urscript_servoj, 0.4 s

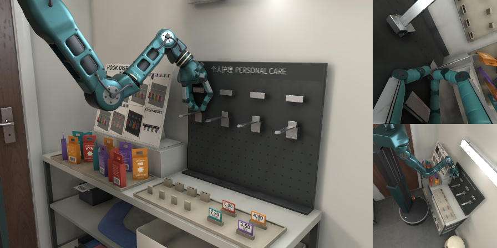R joints -28 25 107 -30 -92 -136, 537 183 255, 19 12 -97, -90 42 -12, 13, tips 0 -20 151, 4 2 145, -18 10 151. Torso joints 840. Base. Camera 265 -838 427, 22 95 -21, 97 -22 0
servoj([-0.4876, 0.4438, 1.8653, -0.5177, -1.6091, -2.3725])
rq_move(232)
set_thumb([0.000, -0.020, 0.151])
set_index([0.004, 0.002, 0.145])
set_middle([-0.018, 0.010, 0.151])
set_torso([0.840])
set_base([0.000, 0.000, 0.0000])

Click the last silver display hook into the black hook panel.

servoj([-0.4910, 0.4367, 1.8550, -0.5180, -1.5950, -2.3621])
rq_move(255)
set_thumb([0.000, -0.010, 0.146])
set_index([0.004, 0.002, 0.146])
set_middle([-0.005, 0.000, 0.144])
set_base([0.000, 0.000, 0.0002])
